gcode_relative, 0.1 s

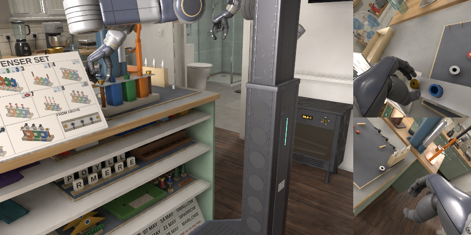R 388 -375 1146, 0 0 -100, 97 26 0, 34, tips 15 22 124, 24 72 126, 6 71 125, -10 40 66, -21 39 59. L 438 312 1032, 0 -1 -100, -69 -73 1, 31, tips 15 -24 124, 23 -70 125, 6 -70 125, -10 -41 64, -22 -40 58. Base. Camera -580 916 1247, 67 -67 -32, -71 -70 -3

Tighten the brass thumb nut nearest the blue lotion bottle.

T1 G91 G1 X0.0 Y0.0 Z0.0 A0.0 B0.0 C0.0 S34.4
T2 G91 G1 X0.1 Y0.1 Z-0.6 A0.2 B0.0 C10.9 S31.1
T2 M100 (ring) 0.0 0.6 1.7
T2 M100 (little) 0.4 0.5 1.7
